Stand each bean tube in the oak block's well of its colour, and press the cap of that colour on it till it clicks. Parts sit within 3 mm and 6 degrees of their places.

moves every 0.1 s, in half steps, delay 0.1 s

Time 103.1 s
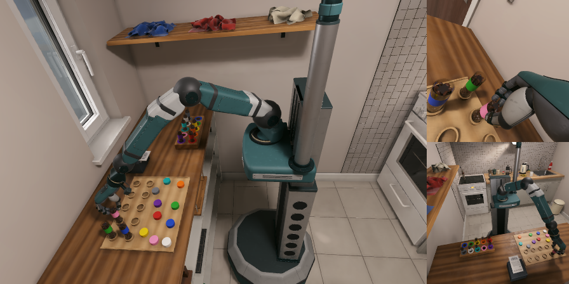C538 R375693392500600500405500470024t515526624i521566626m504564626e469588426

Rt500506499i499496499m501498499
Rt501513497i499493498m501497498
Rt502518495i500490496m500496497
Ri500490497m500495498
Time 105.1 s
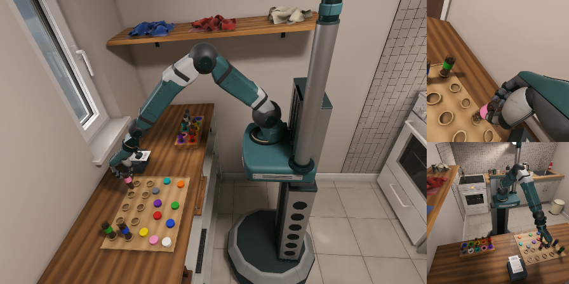C538 R390672426499600500401499488020t515527624i521564626m504562625e488563443

R542482606499520498500
R542484606501520497500
R542484606502520499500
R542482606500522500500
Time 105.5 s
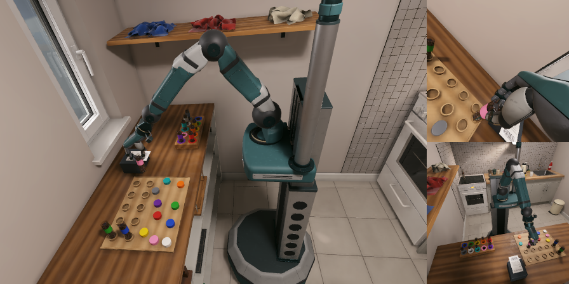C538 R398669445499600500400499501020t515528624i521564626m504563626e494559449

R542482606500522500500
R542484606501522497500
R542484606501522497500
R543482608502524499500
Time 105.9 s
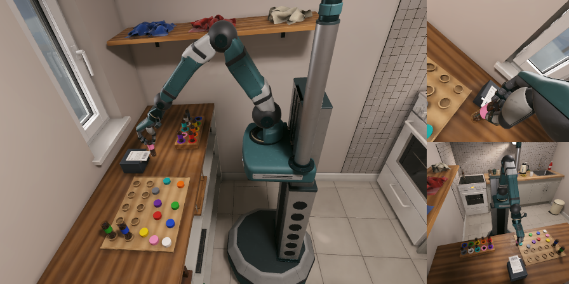C538 R407665467499600500402499518020t515528624i521564626m504563626e502555455

R543482608500524500500
R543484608500524500500
R543484608502524499500
R545482607502524499500
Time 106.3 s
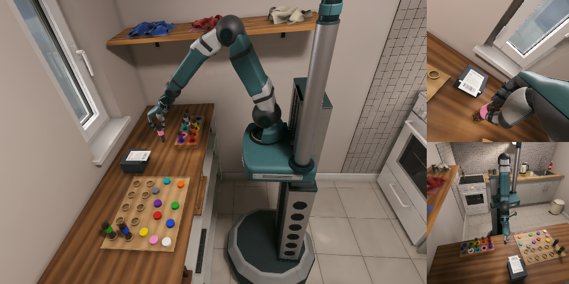C538 R416662489499600500406499535020t515528624i521564626m504563626e508552460

R545482607502524499500
R543486608500524500500
R542500606500524500500
R542516600502522499500
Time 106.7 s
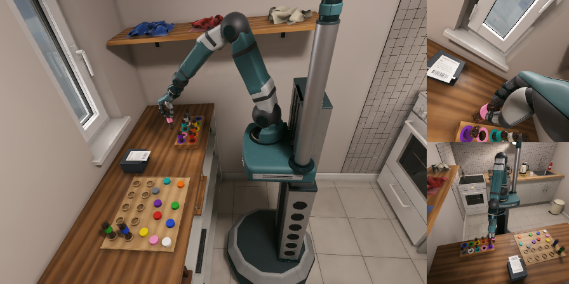C538 R425658512499600500415499552020t515528624i521564626m504563626e512552464

R535538583502516499500
R525562557502512499500
R513576533500506500500
R506580515
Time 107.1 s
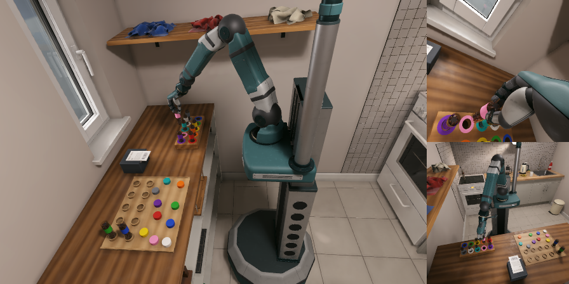C538 R432666528499600500422500563020t515528624i521564626m504563626e509555472

R502570506
R503550501500500500500t501511497i500492497m500496498
R502530499
Rt501512497
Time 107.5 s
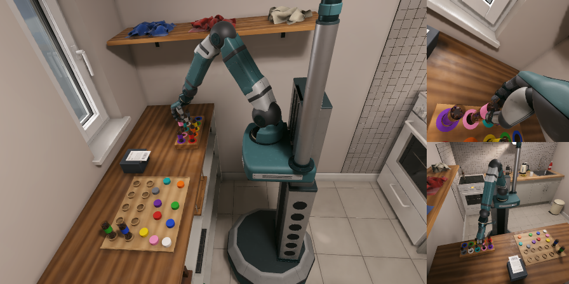C538 R433681530500600500423500564020t515528624i521564626m504563626e502561479

Rm500496499
Ri499493498
hold
R498502501
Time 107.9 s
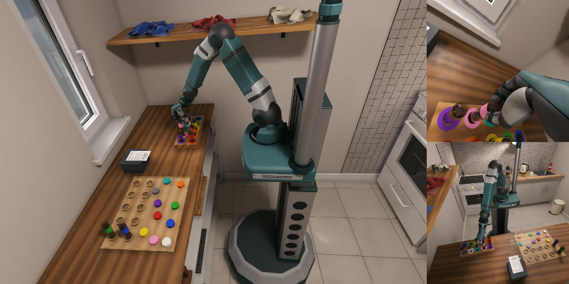C538 R433682530500600500423500564021t515527624i522564625m504563626e501562480

R498506501
R500510500
R500512500
R500514500
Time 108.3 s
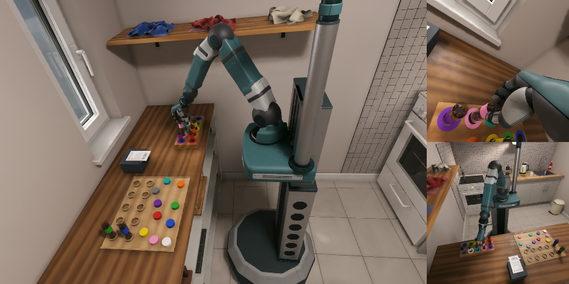C538 R433684530500600500423500564021t515527624i521564625m504563626e500562480

R500518500
R500524500
R500528500
R500524500
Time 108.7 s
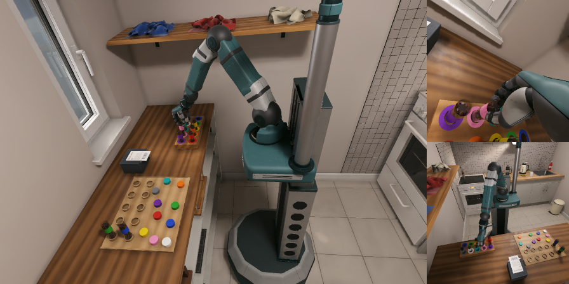C538 R433688530500600500423500564021t515527624i521564625m504563626e498564482

R500518500
R500510500
R500504500
hold
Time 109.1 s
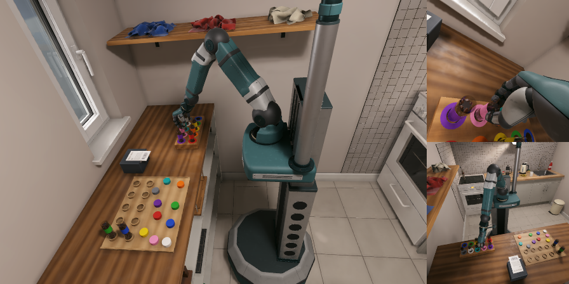C538 R433692530500600500423500564021t515527624i521564625m504563626e496567484

hold
Rt501509498i500494499m500497499
Rt500503500i500498500m500499500
Rt500499500i500501500m500501500
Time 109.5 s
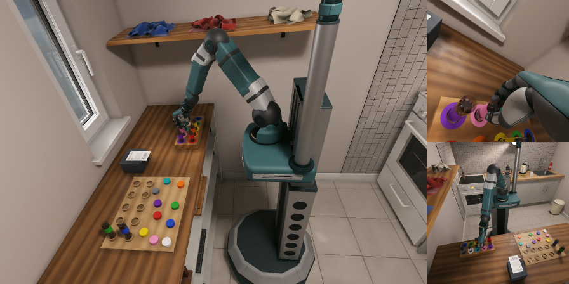C538 R433692530500600500423500564021t515527624i522564626m504563626e496567484

Rt500497500i500503500m500503500
Rt500495500i500505500m500505500
Rt500494499i500506499m500509499
Rt500498500m500506500
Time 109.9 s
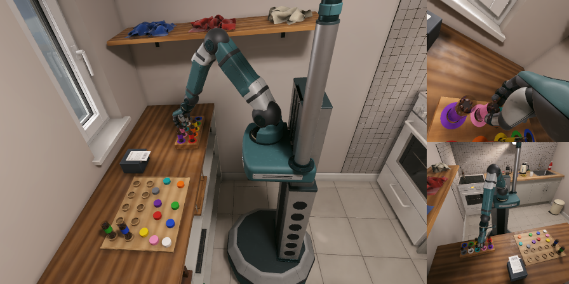C538 R433692530500600500423500563030t515523625i522568626m503567626e496567484

Rm501503500
R500498500t500499500i499503500m501502500
R500482500
R500464496t500499500
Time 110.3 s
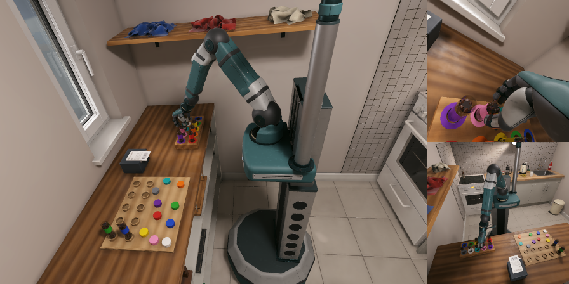C538 R433692530500600500423500564037t515521624i521572625m504572626e496567484

R497446486500496500500
R493438471500494500500
R484444444500488500500
R478458418500482500500
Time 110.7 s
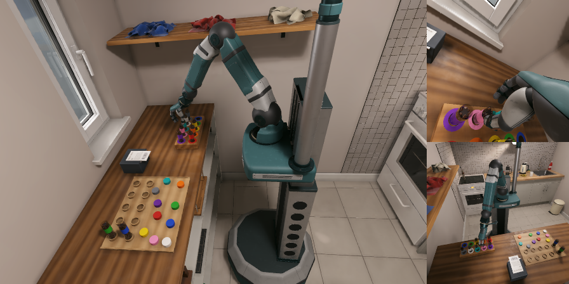C538 R432680526499600500421499561038t515520624i521573625m504573626e501561478

R473476405500480500500
R470490398500478500500
R469496396500478500500
R470500393498476501500
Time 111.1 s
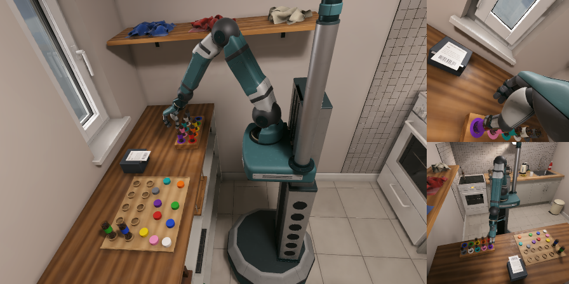C538 R426675505500600501412499547038t515520624i521573625m504573626e504556468

R470502393498476501500
R470502393498476501500
R470502392497476499500
R470502392499476498500
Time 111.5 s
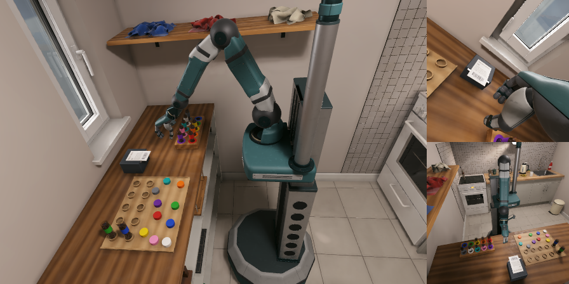C538 R420675483499600500405499531038t515520625i521573625m504573626e503555461

R470504393500476500500
R470502393498476501500
R470502392498476501500
R470502392500476500500
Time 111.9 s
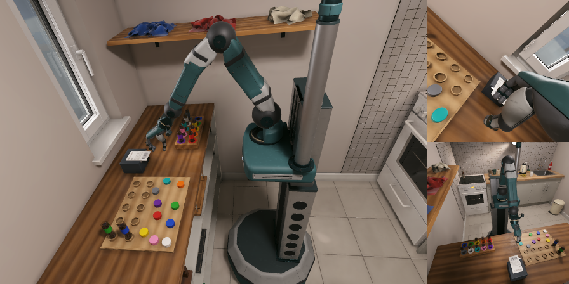C538 R414676460500600500401500512038t515520624i521573625m504573626e500556454

R472502393500476500500
R472502393498478501500
R472502393498478501500
R472502393498478501500
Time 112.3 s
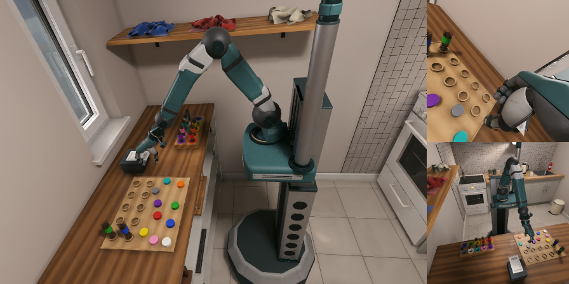C538 R408676438500600500400500495038t515520625i521573625m504573626e496558447

R472500393498480501500
R473502395498480501500
R473502395498480501500
R473502395500482500500
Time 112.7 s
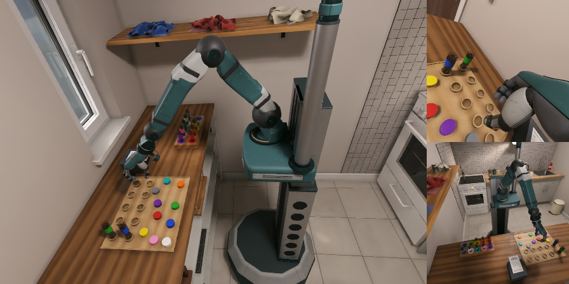C538 R402677415500600500402500479038t515520625i521573625m504573626e491561439

R473502395498482501500
R475502394498482501500
R476504396498484501500
R475508400498486501500
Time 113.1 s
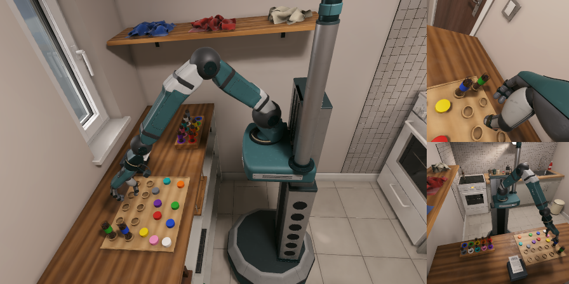C538 R396677393500600500406500466038t515520625i521573625m504573626e486567430

R478516412500488500500
R482522428500490500500
R490524452499494503500
R496522474499496503500
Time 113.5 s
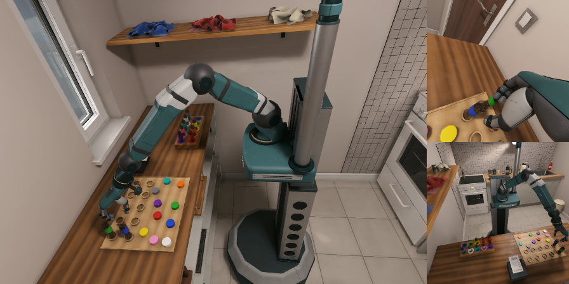C538 R391681375501600500409501458038t515520625i521573625m504573626e481575421

R498514490
hold
hold
hold
R502512499
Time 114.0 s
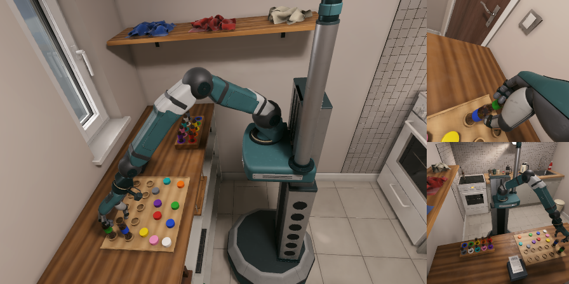C538 R391684373500600500410500457038t515520625i521573625m504573626e479578419

R501526497
R502534499
R502534499
R500530500
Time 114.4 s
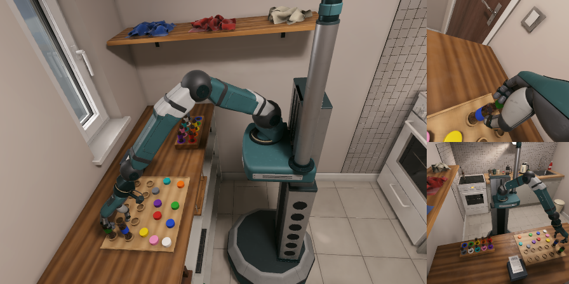C538 R391689373500600500410500457038t515520625i521573625m504573626e477580418

R500522500
R500510500
hold
hold
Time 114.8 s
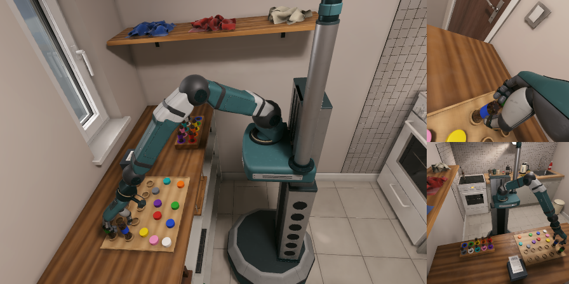C538 R391693373500600500410499457038t515520625i521573625m504573626e476583418

Rt500506500i500496501m500495500
hold
Rt500506500i500495500m500495500
Rt500505500i500493500m500494500
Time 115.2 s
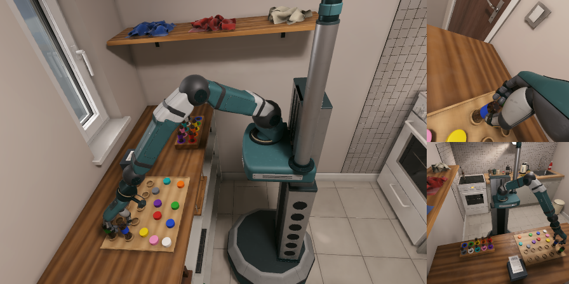C538 R391693373500600500410499457029t515525625i521570626m504569626e476583418

Rt500505500i500494500m500495500
Rt500502500i500494500m500494500
Rt501504499i500497499m500499499
Rt501511497i500494498m500498498
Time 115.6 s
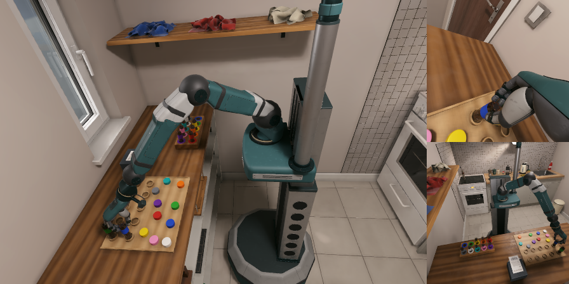C538 R391693373499600500410499457023t515527625i521565626m504564626e476583418

Rt502517495i500492497m500497498
Rt501517495i500490497m500495498
Ri500489497m500494498
hold
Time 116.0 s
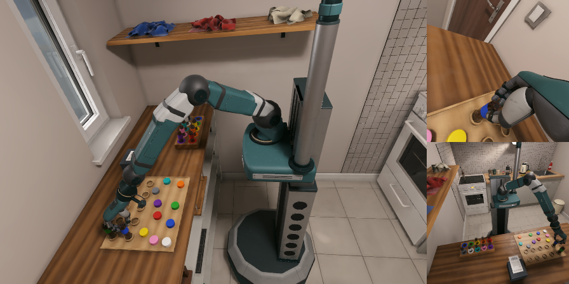C538 R391693373500600500410499457021t515529624i521565626m504565625e476583418

hold
R500482500
R501460504
R506444515500502500500
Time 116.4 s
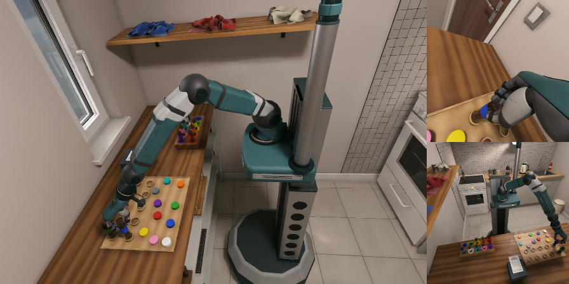C538 R391691373500600500410500457020t515529624i522564626m504565625e476582418

R511438532500504500500
R517444560500508500500
R525456585500512500500
R530468598500514500500
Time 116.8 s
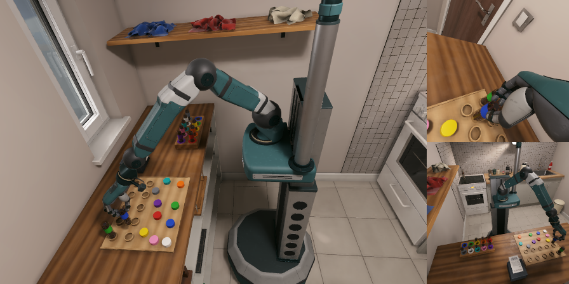C538 R395678385499600499407499462020t515529624i522564626m504565625e484570426

R533480603501516497500
R533486605501516497500
R532488606502518499500
R532488608500518500500
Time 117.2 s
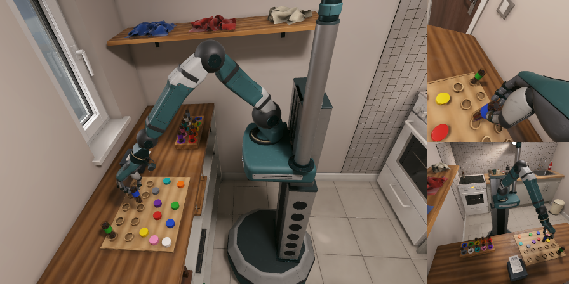C538 R402674404499600500404499472020t515529624i522564626m504565625e490563433

R532490608500520500500
R532490608501520497500
R532488608501520497500
R530488608502522499500
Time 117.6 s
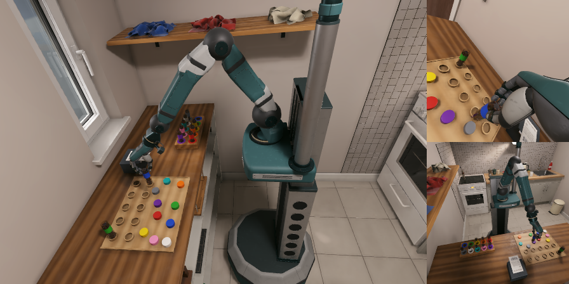C538 R409672427500600500401500487020t515529624i522564626m504565625e497557442

R531488610500522500500
R533488610500524500500
R533488610502524499500
R533488610502524499500
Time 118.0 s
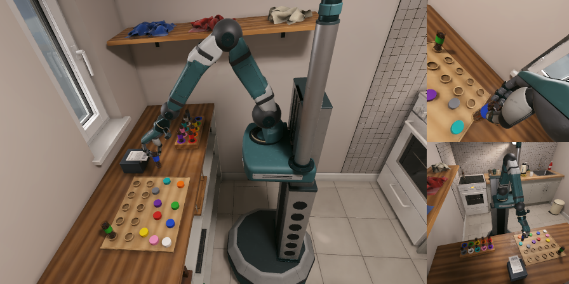C538 R416669450499600499400499505020t515529624i522564626m504565625e505553449

R533490610502526499500
R531488610500526500500
R534488611501526497500
R534488611501526497500
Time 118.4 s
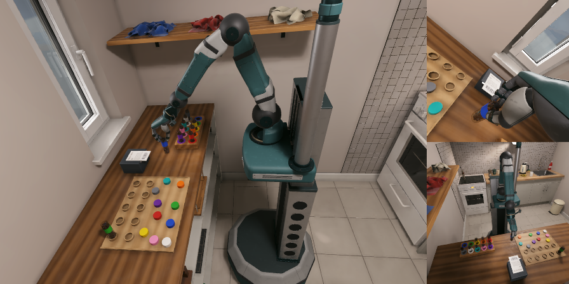C538 R423667472499600500403499524020t515529624i522564626m504565625e511551454

R534488611502526499500
R534488611500526500500
R534488611500526500500
R534488611502526499500
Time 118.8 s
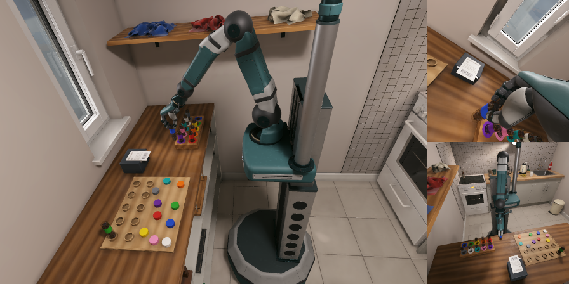C538 R430664495500600499410500543020t515529624i522564626m504565625e515550459

R536488613502526499500
R536488611502524499500
R536488611502524499500
R534488611502524499500
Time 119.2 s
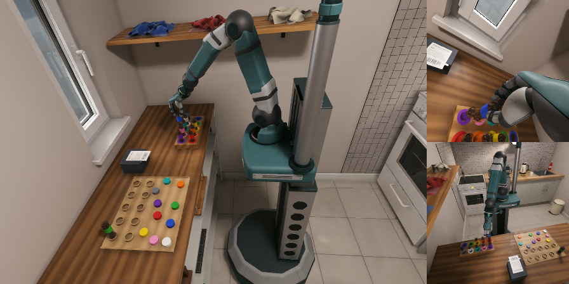C538 R437662518500600500419500559020t515529624i522564626m504565625e516550464

R536488611500524500500
R536488611502522499500
R537488610502520499500
R537490610502520499500
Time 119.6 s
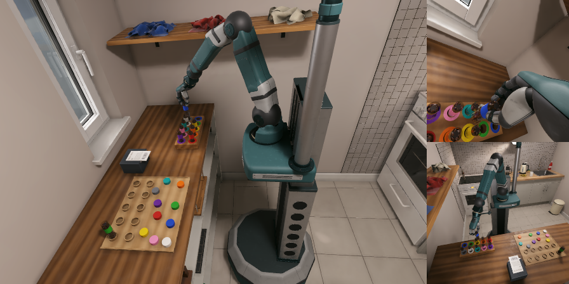C538 R444659541500600500431500572020t515529624i522564626m504565625e516552472

R537496608502520499500t502516495i498489496
R535512604502518499500
R532528595502516499500
R524550572500512500500
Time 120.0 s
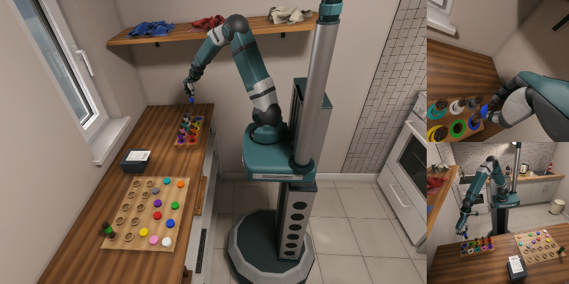C538 R451660563500600500442500581020t515529624i520564625m504564625e514557482

R517568547502508499500
R507576523
R503576507
R503560501
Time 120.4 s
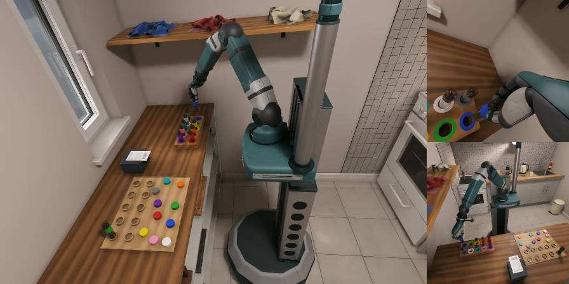C538 R454675572500600500445500584020t515529624i520564625m504564625e510564493

R502540499
R499520498
hold
hold
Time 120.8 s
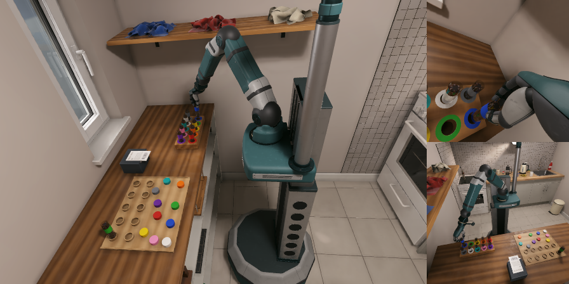C538 R454683572500600500445500584020t516529624i520564625m504564625e508568497

hold
R501504497503500501500t500516496i500489497
R500510496
R500512496
R499512498
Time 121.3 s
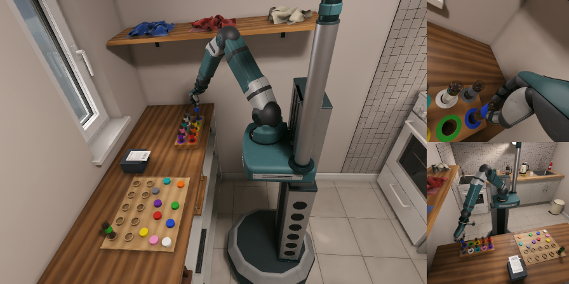C538 R454683571499600501445499584020t515529624i521564625m504564625e507569497

R500516500
R500522500
R500526500
R500528500
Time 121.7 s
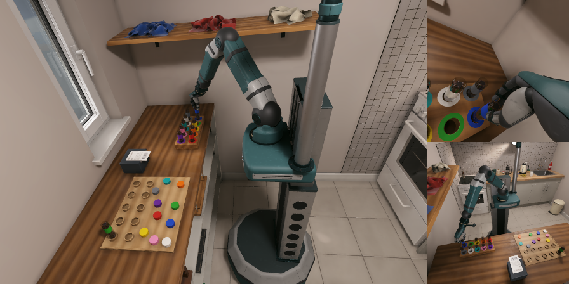C538 R454687571499600501445499584020t515529624i521564625m504564625e506570499

R500522500
R500514500
hold
hold
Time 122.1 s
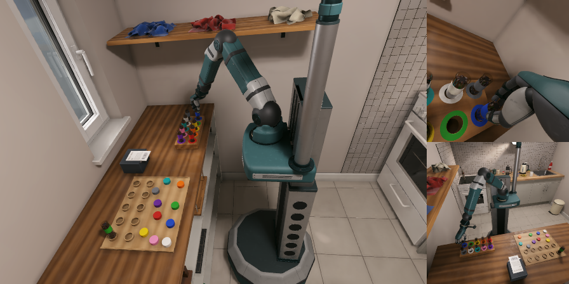C538 R454692571499600501445499584020t515529624i521564625m504564625e505573501

R500500500
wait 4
R501500497
hold
hold
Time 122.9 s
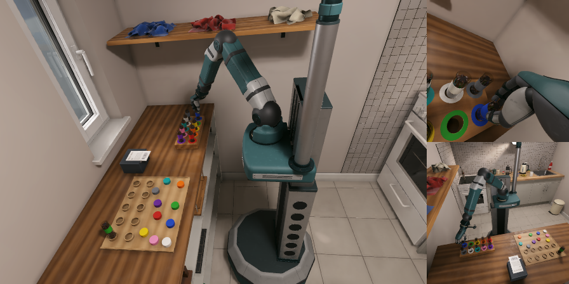C538 R454692571499600501445499584020t515529624i521564625m504564625e505573501

hold
Rt500508498i500494499m500498500
Rt501500500i500499500m500499500
Rt500498500i500502500m500502500
Rt500496500i500504500m500504500
Rt500494500i500507500m500507500
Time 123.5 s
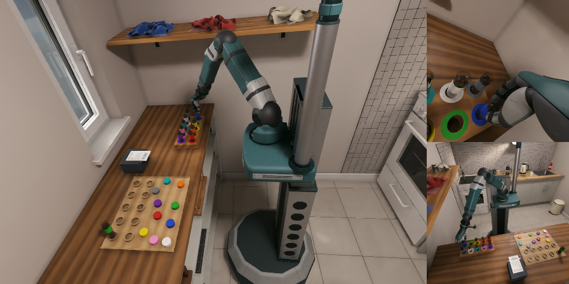C538 R454692571499600501445499584024t515526625i521566626m504566625e505573501

Rt500495500i500505500
Rt500498500m500503500
hold
R500490500t500498500i500502500m500502500
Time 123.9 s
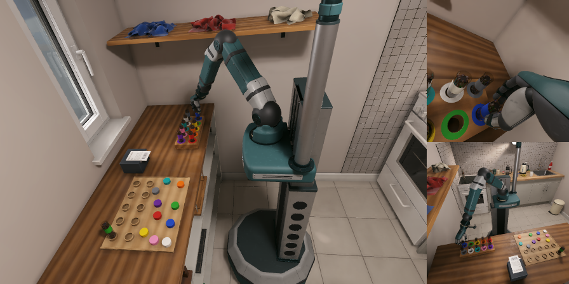C538 R454692571499600501445499584035t515522625i521572626m504572626e505573501

R500472500
R495458487500498500500
R486454465500494500500
R474462441500490500500
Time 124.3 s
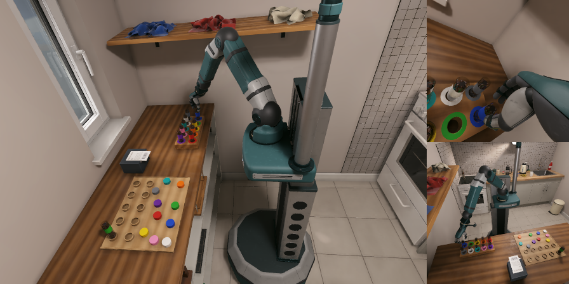C538 R453686569499600501444499583038t515520625i521573626m504574626e506570498

R465474417500486500500
R459484402500482500500
R457492397500480500500
R454496396500478500500
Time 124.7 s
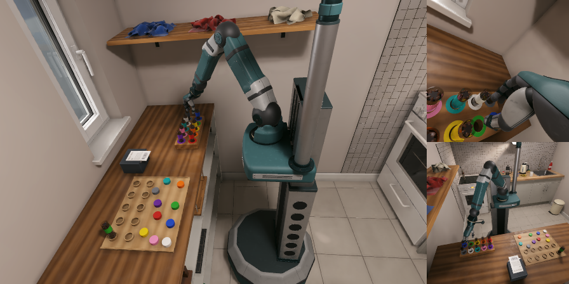C538 R446681551499600501435498576038t515520625i521574626m504574626e507563488

R453498394500478500500
R453500394498478501500
R453500394497478499500
R453498394497476499500
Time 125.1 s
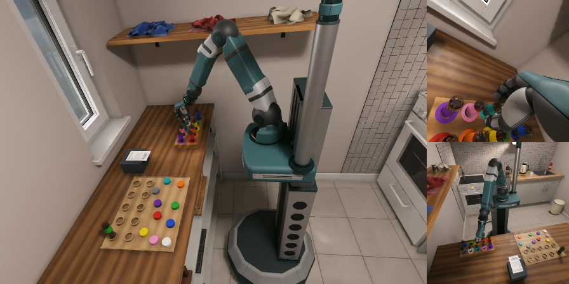C538 R437680528499600501423498564038t515520625i521574626m504574626e505559478

R453498394500476500500
R455498393500476500500
R454498391498474501500
R454498391498474501500
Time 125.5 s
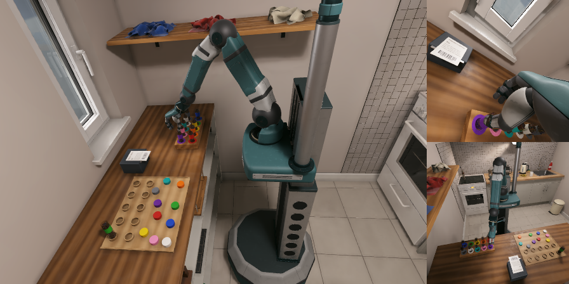C538 R428680506499600501412498548038t515520625i521574626m504574626e502557470

R453498394498476501500
R453498394497476499500
R453498392499474498500
R454498391500474500500
